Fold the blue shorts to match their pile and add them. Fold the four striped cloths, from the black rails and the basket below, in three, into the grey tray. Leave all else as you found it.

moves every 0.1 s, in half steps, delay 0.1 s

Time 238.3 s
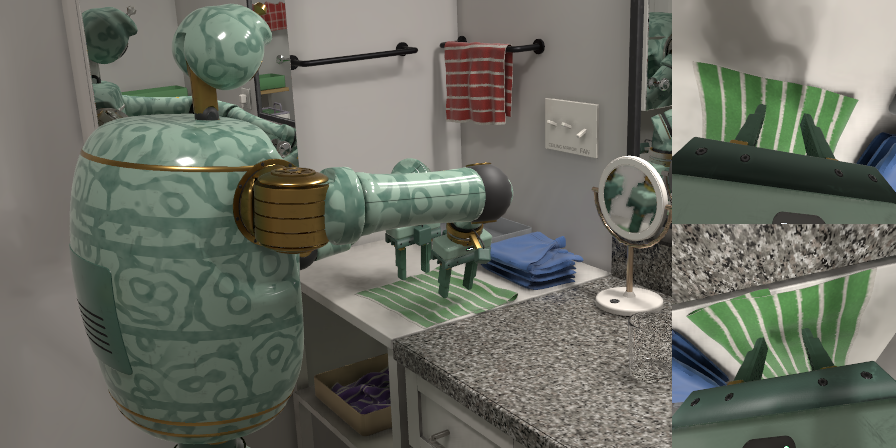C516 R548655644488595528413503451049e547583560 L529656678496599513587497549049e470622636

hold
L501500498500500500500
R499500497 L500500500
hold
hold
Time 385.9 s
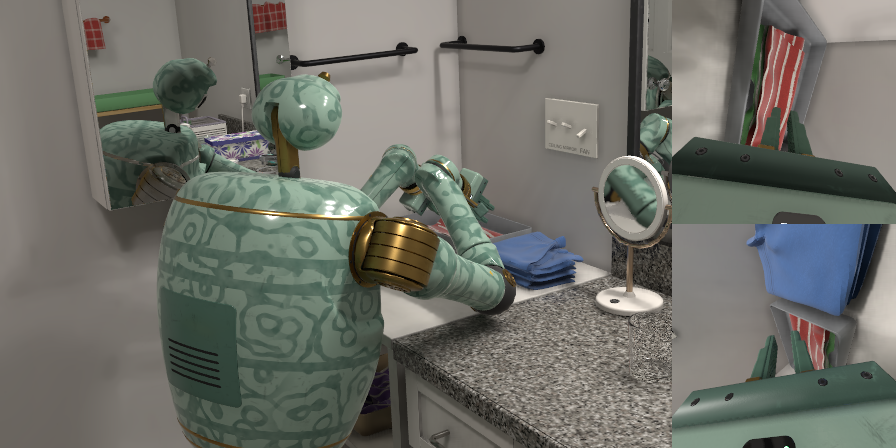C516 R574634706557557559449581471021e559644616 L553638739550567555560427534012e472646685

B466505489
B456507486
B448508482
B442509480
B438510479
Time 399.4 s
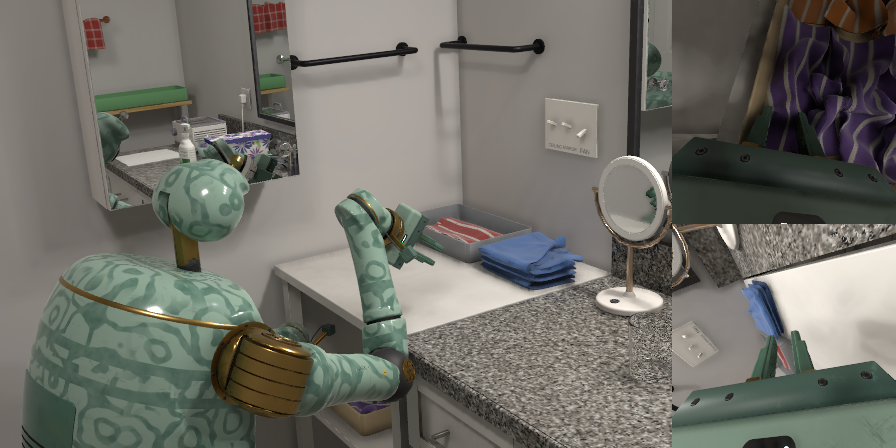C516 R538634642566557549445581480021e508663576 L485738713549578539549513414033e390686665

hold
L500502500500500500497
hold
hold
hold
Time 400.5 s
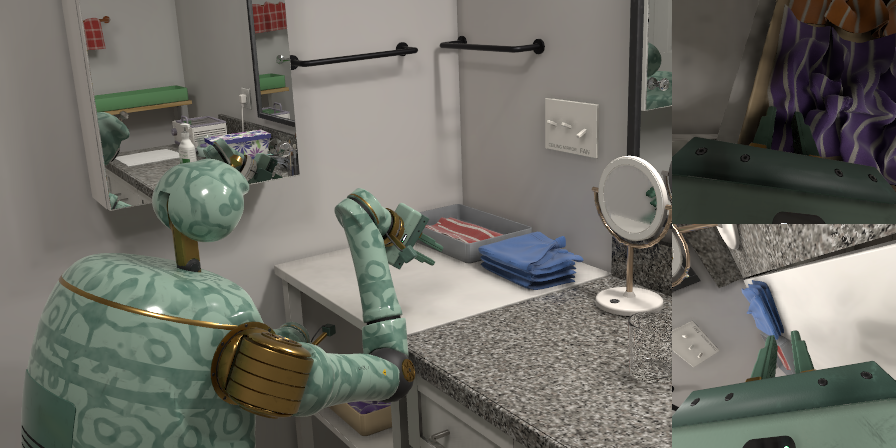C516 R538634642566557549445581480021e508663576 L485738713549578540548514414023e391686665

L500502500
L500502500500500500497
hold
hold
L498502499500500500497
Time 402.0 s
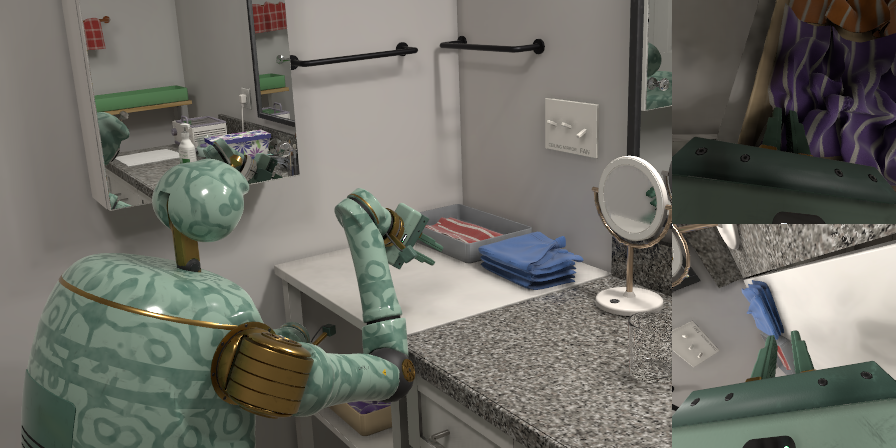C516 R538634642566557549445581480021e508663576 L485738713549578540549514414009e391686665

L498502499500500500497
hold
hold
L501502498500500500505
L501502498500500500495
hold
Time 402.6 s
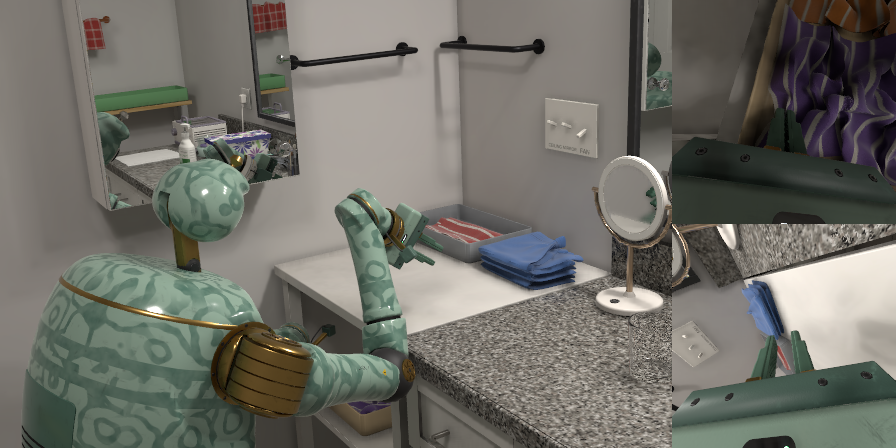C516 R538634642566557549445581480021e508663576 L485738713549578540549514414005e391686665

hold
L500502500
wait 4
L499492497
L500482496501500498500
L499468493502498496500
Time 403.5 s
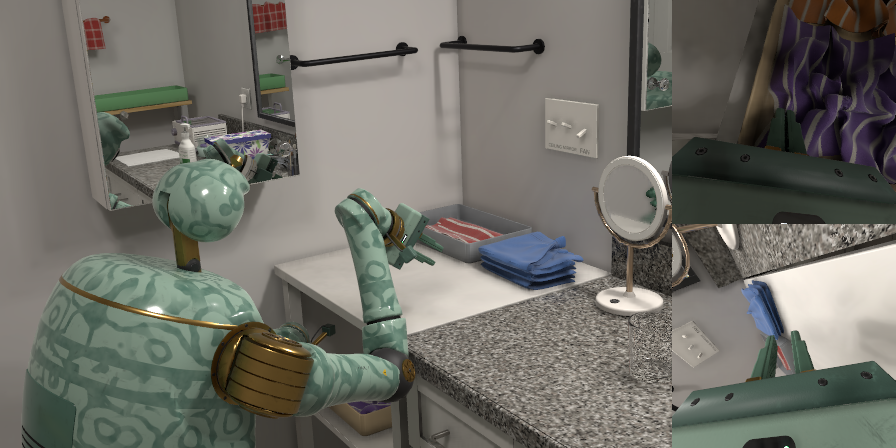C516 R538634642566557549445581480021e508663576 L485737712549578540549514414002e390686665

L495460487502496494500
L492458482502494490500e477508493
L492458477504492486500
L488462471502490484500
L485466468501488481500
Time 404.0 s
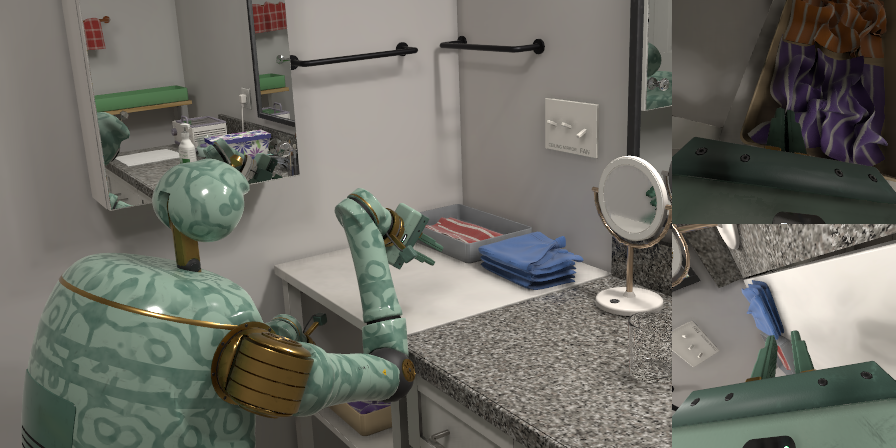C516 R538634642566557549445581480021e508663576 L483727707553572544554511417002e385687664

L483470467500488480500
L482476464496486479500
L480482459492486477500
L481484457492486477500
L478486458492484477500
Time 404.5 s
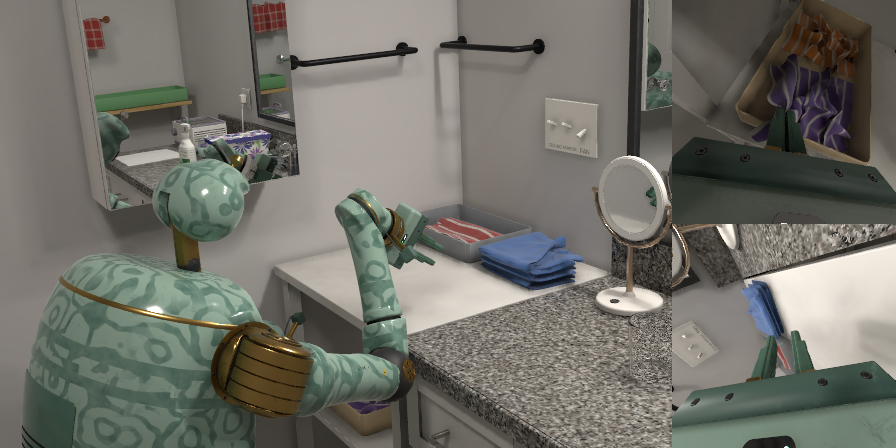C516 R538634642566557549445581480021e508663576 L478720697561562549565496424002e374691658

L478486458490484478500
L479484461490486478500
L479482463489486480500e475520455
L478478465488486482500e479518457
L480474466485488485500e483514463
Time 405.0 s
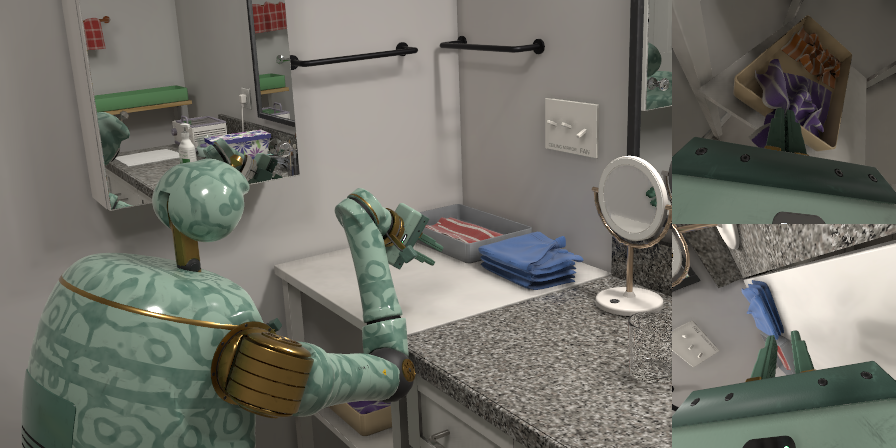C516 R538634642566557549445581480021e508663576 L472716686566555551572475435002e366697647

L481472468484488487500e487512469
L481470468484488487500e489512469
L482468471486488488500
L482468475488488488500
L487474479489492489500
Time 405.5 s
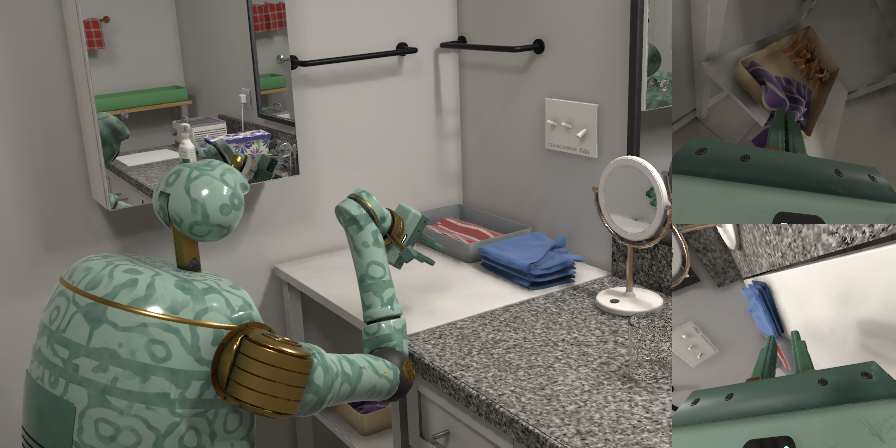C516 R538634642566557549445581480021e508663576 L467708678567554551574457448002e362700638

L491480485492494492500
hold
L499496497
hold
hold
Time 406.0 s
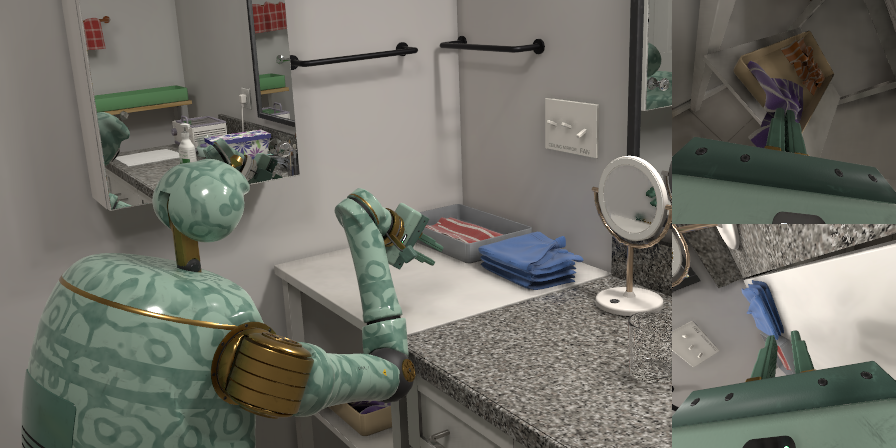C516 R538634642566557549445581480021e508663576 L465705675568553551574452453002e361701634

hold
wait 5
R500500500 L498496499
L498492499e497492507
L501488498e494482515
L501486498e493476517
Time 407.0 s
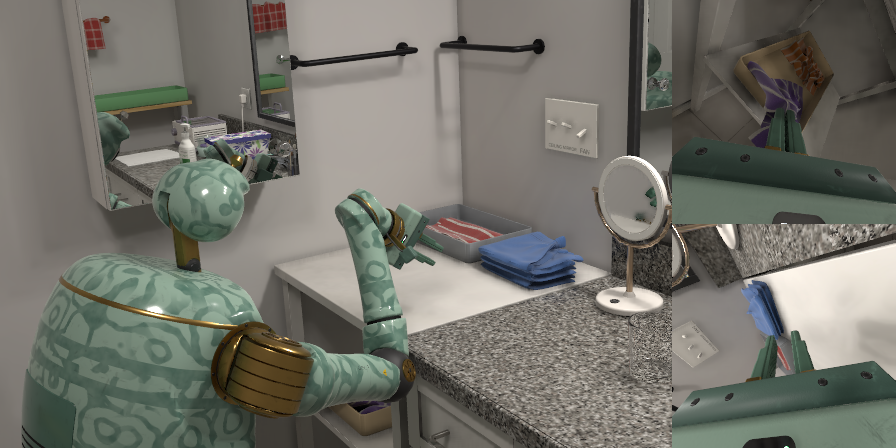C516 R538635642566557549445581480021e508663576 L465705675568553551574452453002e361701635

Re502490484 L499482497e494474515
R498502499e503488482 L500478500e495472513
R498502499e505484478 L500476500e495468513
Re504480476 L499472497e495464513
Re503478473 L499468497499500497500e494462510
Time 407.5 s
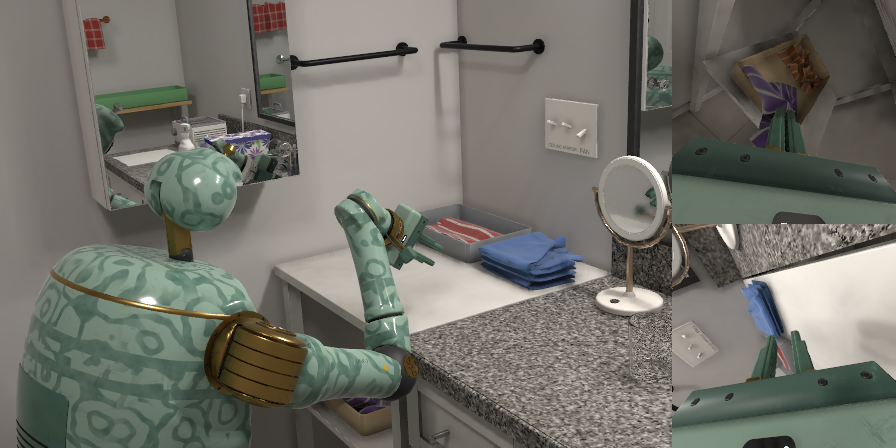C516 R538635642566557549445581480021e509660571 L466699675568553551574452453002e360693639

Re503474471 L500466500e494458508
Re502472470 L500462500500500500500e496454509
R498500499e500470470 L499460497e498454510
Re500468470 L499460497e496452509
Re499468471 L498458499e496450509
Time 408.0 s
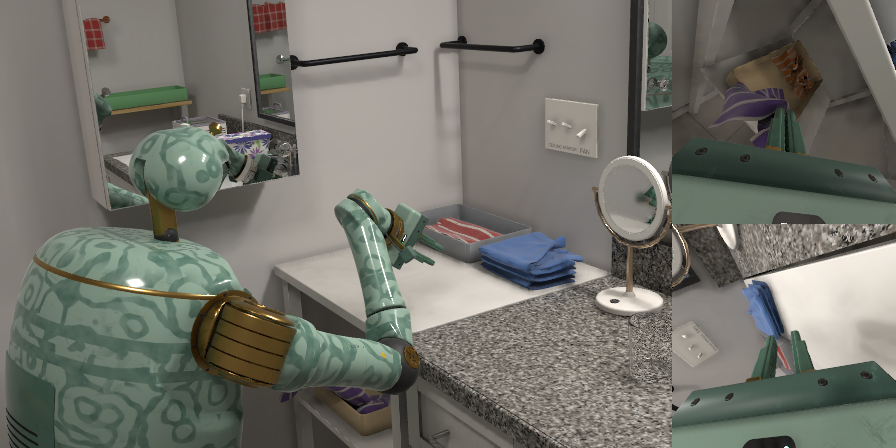C516 R538635642566557549445581480021e510653563 L466689675568552551573451453002e359681642

Re496466472 L500456500e497450507
Re496466472 L500456500e498450506
R500498500e496464474 L499454497e497448507
Re495466476 L499456497e497450507
Re494466478 L500454500e497450507
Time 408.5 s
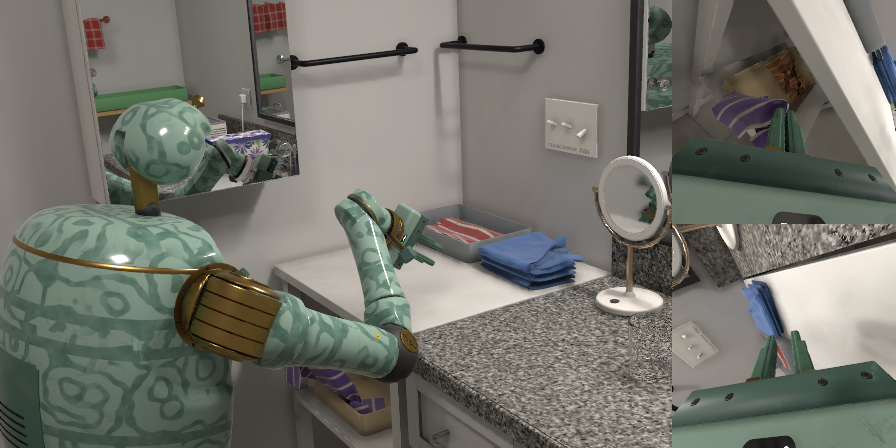C516 R538635642566557549445581480021e509643555 L465677675568552551573451453002e358668644

Re491466479 L501454498e498450506
R498498499e491464479 L498456499e498450504
R498498499e492464482 L498460499e497450503
Re492464482 L501460498e498450504
Re492462484 L500458500e498450504
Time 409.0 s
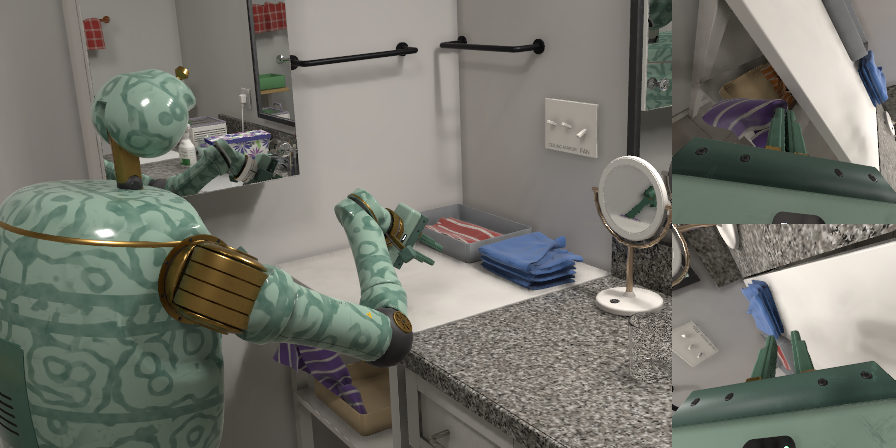C516 R538635642566557549445581480021e507633550 L465666675568552551573451453002e358654645

Re491464485 L498460499e497452503
Re490464487 L498464499e497452501
R498498499e490464487 L501468498e497454501
Re489464489 L501470498e498454499
R498498499e490468492 L500472500e497460501
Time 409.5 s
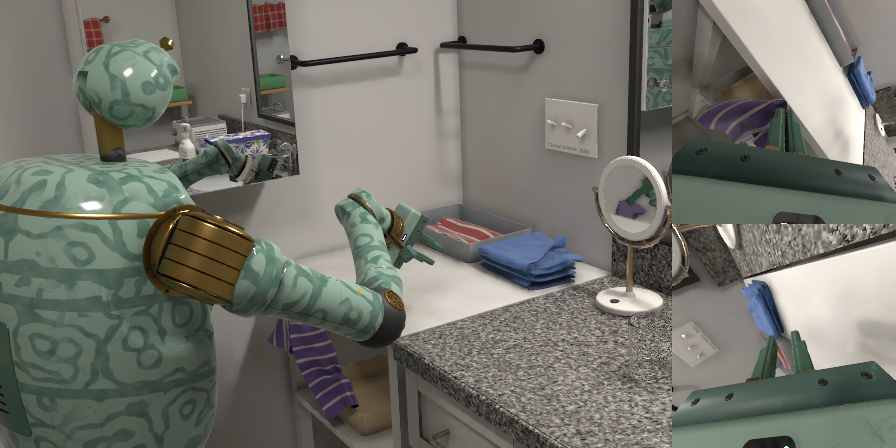C516 R538635642566557549445581480021e504623546 L466655675568552551574451453002e357641646

Re494476493 L498476499e497468503
R498498499e495482496 L498480499e498474504
Re495484496 L500482500e500478504
L501486498e500480504
L499490497e500486504
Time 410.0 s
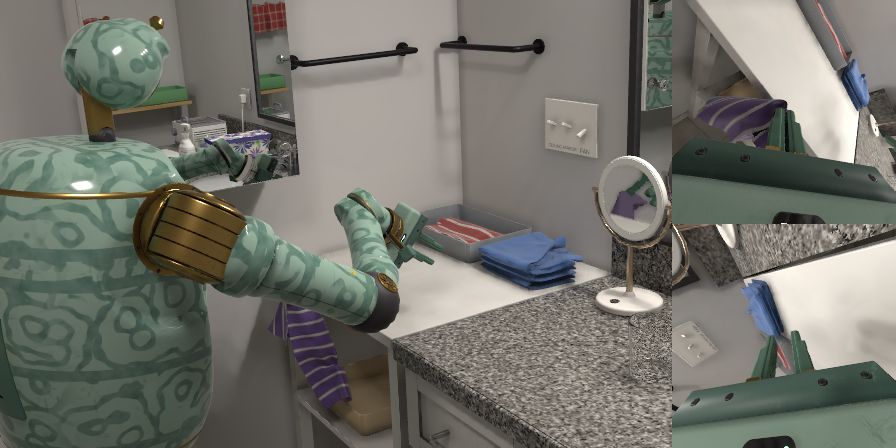C516 R538635642566557549445581480021e502617544 L465650675568553552574451453002e357632647

Le500490504
hold
hold
hold
hold
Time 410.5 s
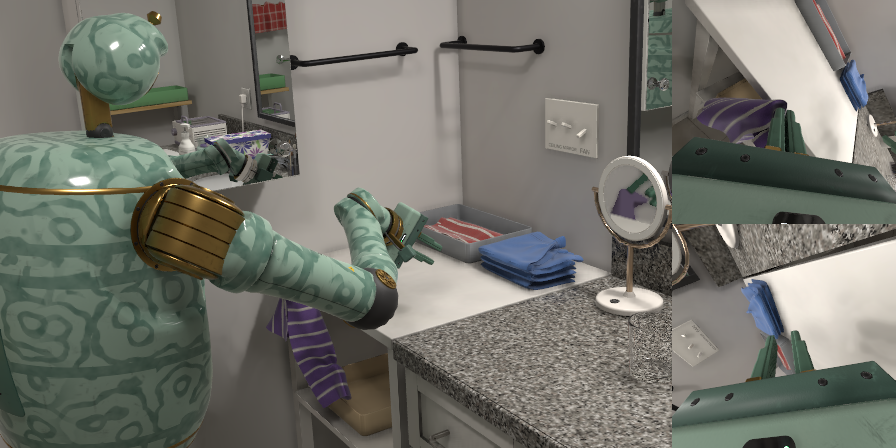C516 R538635642566557549445581480021e502616544 L465649675568553551574451453002e356630647

hold
hold
hold
hold
L500498500
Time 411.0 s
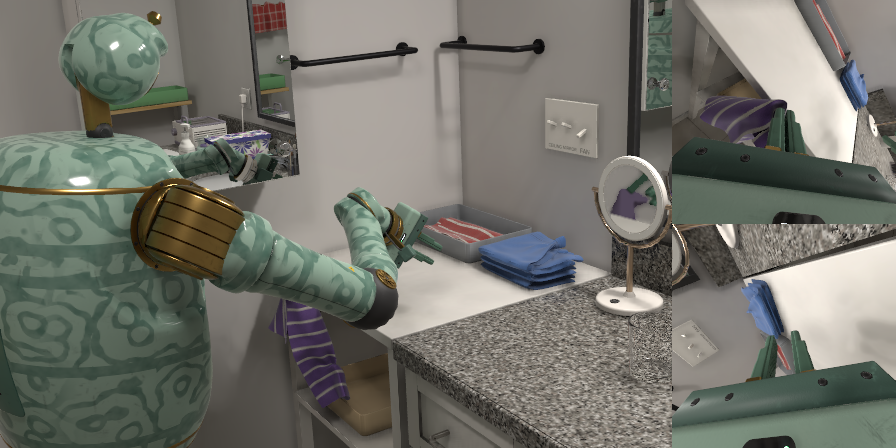C516 R538634642566557549445581480021e502616544 L465649675568553551574451453002e356630647

hold
hold
hold
R497494492501494498500 L505492487496500498500
R492492484503488497503 L515486474495498496500
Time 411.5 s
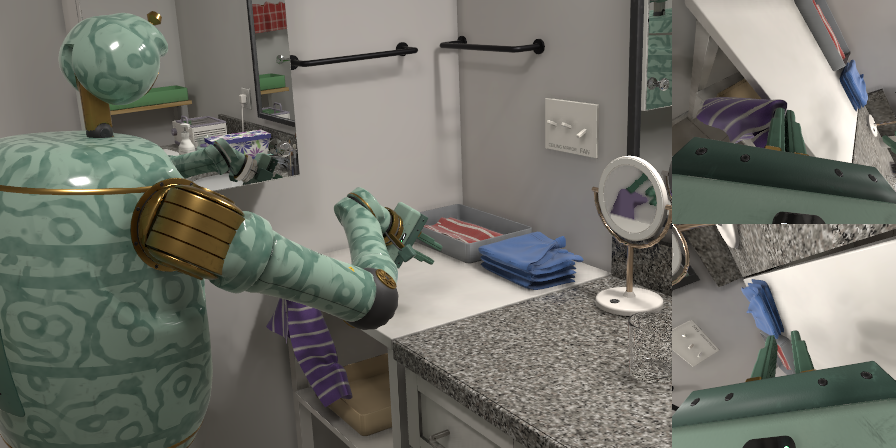C516 R538634642566557549445581480021e502616544 L466648675568553551574451453002e356630647

R489490474503482497500 L523478460492496492500
R487488469504476495500 L529472451491494490500
R485486468505472493500 L530466448490494487500
R484486465507474494500 L531460446488494486500
R485486463511486500500 L531454446488494486500
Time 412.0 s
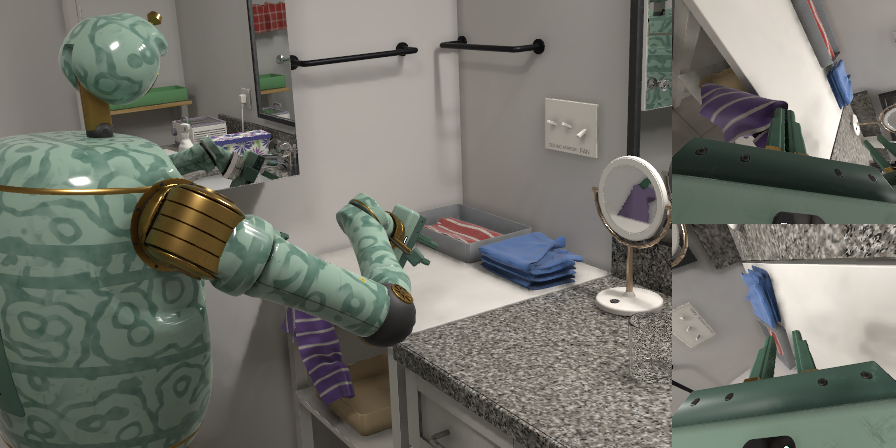C516 R534632635557553563452584473024e508618531 L472643664570551550571442460002e364635643

R488488462515500506503 L530452448490496487500
R489488463516506509500 L532448448491498485500
R489488465515506511500 L532444448491498485500
R490488466517508511500 L529440451489498485500
R492488466516508509500 L525438454488498486500
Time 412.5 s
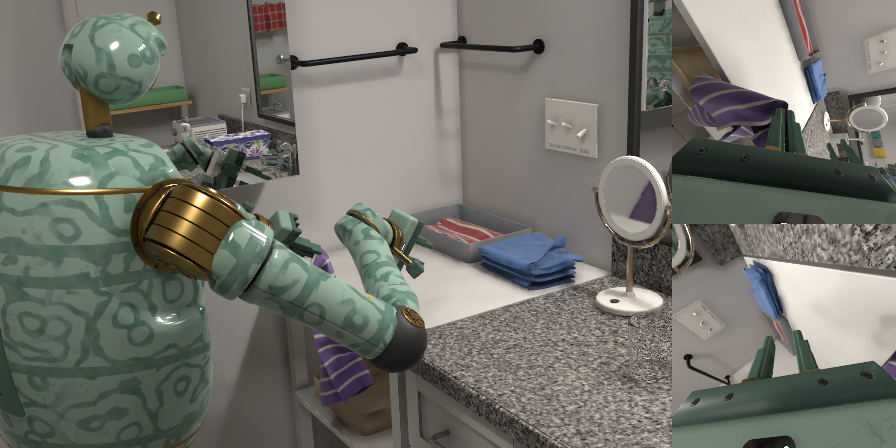C516 R531629625553547571449584483027e510622517 L481629650575546547564430468002e378640634

R492488468516508509500 L522434462491498485500
R493488471516508509503 L519434471491498485500
R493490475518504510500 L516432478491498485500
R492490477518502510500 L512428486491496485500
R492488477517500511500 L512422488490494487500
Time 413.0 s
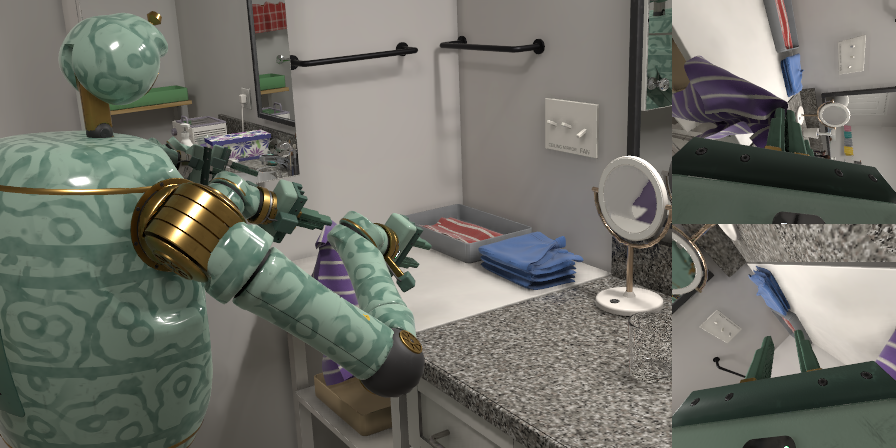C516 R529626617554540574440580499030e507626508 L487611640580541545554419477002e393641627

R492486477517500511500 L511416489490494487500
R493488480519500512500 L511414494493494486500e571474471
R492488482520500510500 L512414496493494486500
R492488482518498510500 L512414496491494485500
R494486484518498510503e497500471 L513420499491494485500
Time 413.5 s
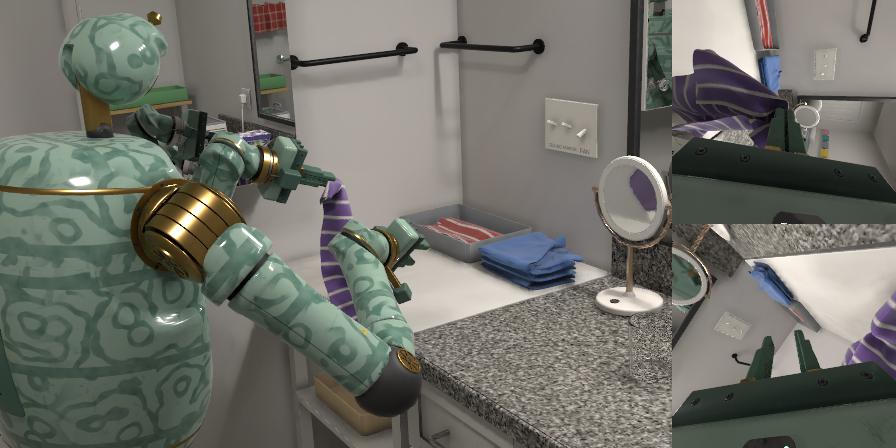C516 R527623612550533580432572513030e506628500 L491589638582534545545412486002e412634620

R495488487519500512500e496500474 L513428501493494486500
R494486489519500512500e491504479 L513436505493494486500e537460505
R496488490516498509500e492506482 L518444510494496489500e530462517
R497488492512498507500 L523454512495498491500e523460529
R496488494510500508500 L535460519494498493500e515456541
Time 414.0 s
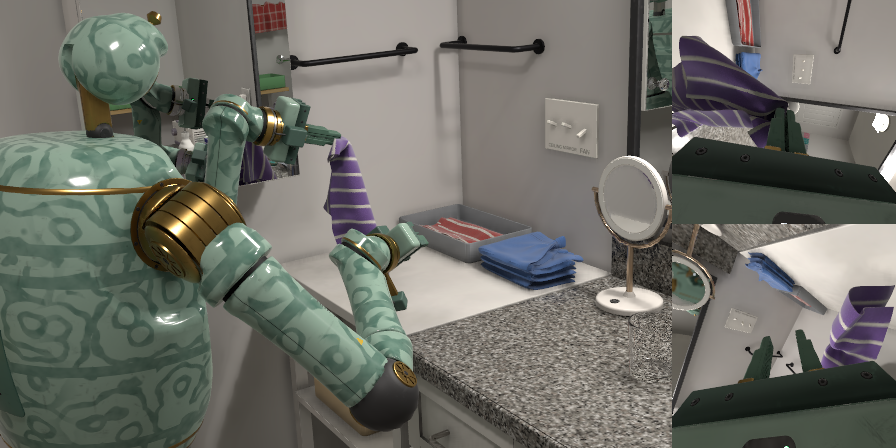C516 R525619608546524585425562523033e504629493 L495570639584528547534406495002e425623619

R496488494508500508500 L548462526494498493500e514454540
R496488494508498508500 L558466533494498493500
R498488495510498506500 L566470534496500494500
R497488497508498506500 L568474535496500494500
R497490497506500507500 L563480535496498494500
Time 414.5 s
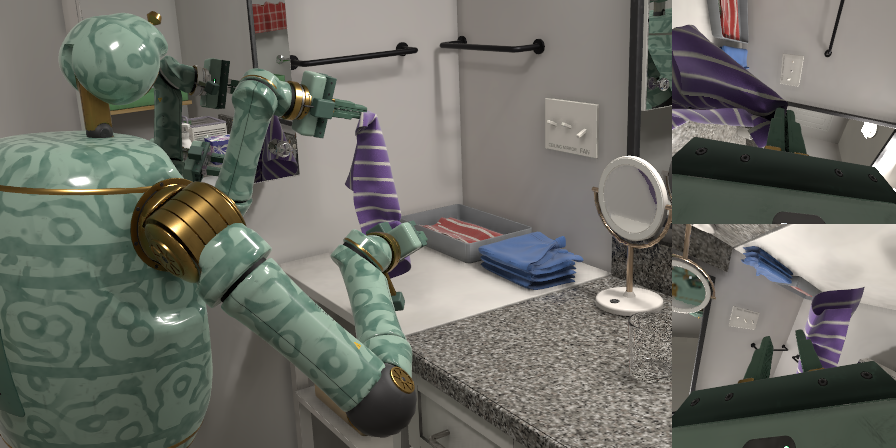C516 R525616606544520588420554528033e503629490 L509560646584527547529404501002e430610628

R499492497507500505500 L552488530498498495500
R498494499506500502500 L538494522498500495500
L521496513
hold
hold
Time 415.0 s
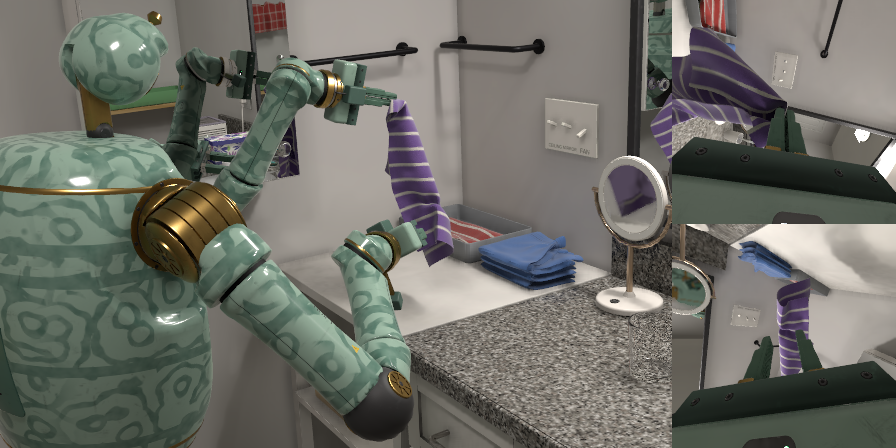C516 R524615606543517589418550530033e502630490 L522557654585525547526403505002e432602632

hold
hold
hold
hold
hold
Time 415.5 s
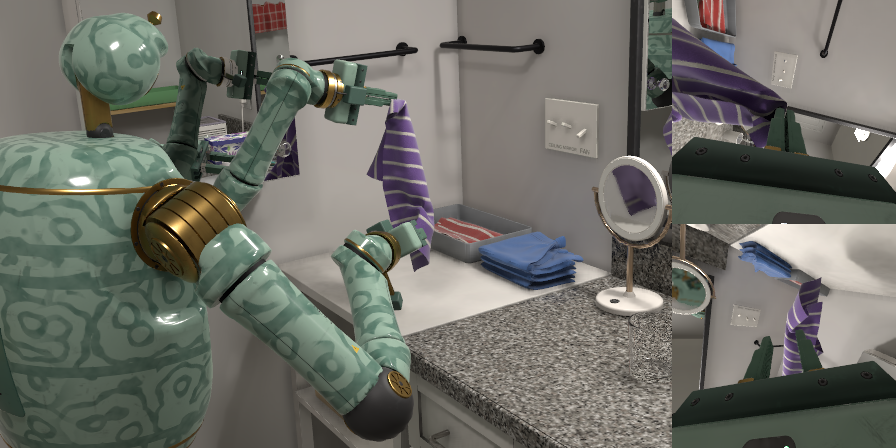C516 R524615606543517589419550530033e502630490 L522557654585525547526403504002e432602632

hold
hold
hold
hold
hold
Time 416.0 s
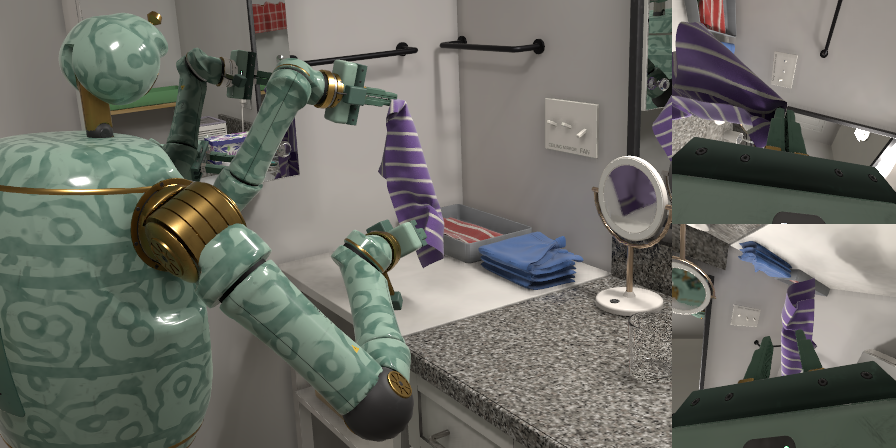C516 R524615606543517589419550530033e502630490 L522557654585525547526403504002e432602632

hold
hold
hold
hold
hold
